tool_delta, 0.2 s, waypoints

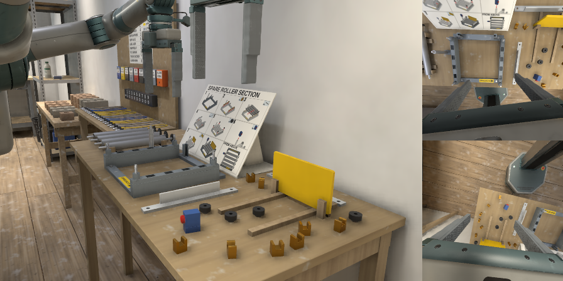R 18 28 593, -1 100 0, -60 0 80, 128. L -139 92 960, 0 100 0, 67 0 -74, 128. Base. Camera 375, 0 24 97, 100 -1 0

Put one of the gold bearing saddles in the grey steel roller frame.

R498467591501501536500 L501499500500500500500 B500500500
